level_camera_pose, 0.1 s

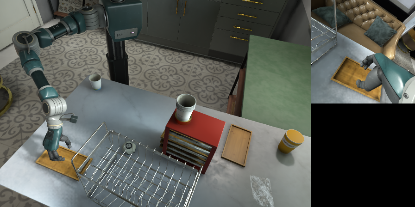R -362 851 492, 21 98 6, -37 14 -92, 42, tips 15 18 124, 24 76 125, 6 75 125, -10 40 66, -21 39 59. Base. Camera 947, 3 73 69, 100 -5 0
R409713373521598506463514408042t500500500i500500500m500500500r500500500l500500500 B500500500

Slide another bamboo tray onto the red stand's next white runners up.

R398717367520597512465518408042t500501500
